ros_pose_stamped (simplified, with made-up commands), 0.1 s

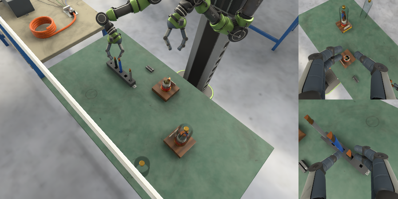R 616 -278 133, 46 45 -77, 70 -71 0, 29, tips 0 -24 146, 12 23 147, -12 23 147. L 478 72 380, 43 44 -79, 73 -68 2, 29, tips 0 24 146, 12 -22 146, -12 -23 146. Base. Camera 1062 469 1039, -37 -35 -86, -72 69 3
right_pose: {position: {x: 0.6162, y: -0.2780, z: 0.1331}, orientation: {x: -0.869, y: -0.357, z: -0.317, w: 0.129}}
right_gripper: {position: 0.0294}
right_thumb: {thumb_x: 0.0000, thumb_y: -0.0237, thumb_z: 0.1456}
right_index: {index_x: 0.0115, index_y: 0.0230, index_z: 0.1469}
right_middle: {middle_x: -0.0115, middle_y: 0.0226, middle_z: 0.1469}
left_pose: {position: {x: 0.4784, y: 0.0723, z: 0.3800}, orientation: {x: -0.865, y: -0.382, z: -0.301, w: 0.121}}
left_gripper: {position: 0.0292}
left_thumb: {thumb_x: 0.0000, thumb_y: 0.0238, thumb_z: 0.1458}
left_index: {index_x: 0.0115, index_y: -0.0223, index_z: 0.1464}
left_middle: {middle_x: -0.0115, middle_y: -0.0225, middle_z: 0.1463}
base: {forward: 0.0000, left: 0.0000, turn_left: 0.000}

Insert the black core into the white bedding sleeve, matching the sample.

right_pose: {position: {x: 0.6158, y: -0.2778, z: 0.1269}, orientation: {x: -0.869, y: -0.357, z: -0.317, w: 0.130}}
right_gripper: {position: 0.0292}
right_thumb: {thumb_x: 0.0000, thumb_y: -0.0244, thumb_z: 0.1457}
right_index: {index_x: 0.0115, index_y: 0.0228, index_z: 0.1470}
right_middle: {middle_x: -0.0115, middle_y: 0.0224, middle_z: 0.1469}
left_pose: {position: {x: 0.4782, y: 0.0723, z: 0.3801}, orientation: {x: -0.865, y: -0.382, z: -0.301, w: 0.121}}
left_thumb: {thumb_x: 0.0000, thumb_y: 0.0239, thumb_z: 0.1457}
left_index: {index_x: 0.0115, index_y: -0.0229, index_z: 0.1464}
left_middle: {middle_x: -0.0115, middle_y: -0.0226, middle_z: 0.1463}
base: {forward: 0.0000, left: 0.0001, turn_left: 0.000}
